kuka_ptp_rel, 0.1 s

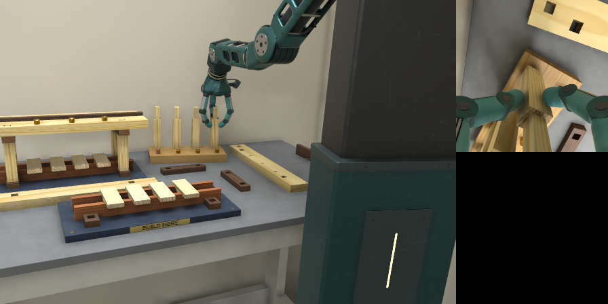R joints -20 38 52 -15 -52 -157, 618 178 112, 0 0 -100, -100 -4 0, 22, tips 0 -17 151, 18 10 152, -18 10 152. Torso joints 812. Base. Camera -749 392 425, 94 -18 -28, -18 -98 5

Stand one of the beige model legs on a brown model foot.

PTP_REL {A1 0.00, A2 0.02, A3 -0.05, A4 -0.01, A5 0.02, A6 0.01}
GRIP(7.1)
